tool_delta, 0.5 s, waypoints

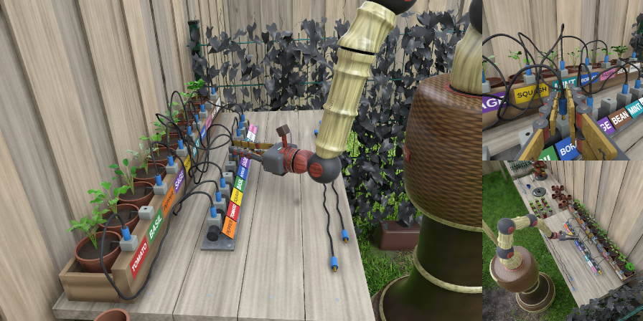R -46 471 1004, -78 6 63, 63 -2 78, 12. Base. Camera 579, -3 45 89, 100 7 0

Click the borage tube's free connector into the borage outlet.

R500501518500500500488 B500500500
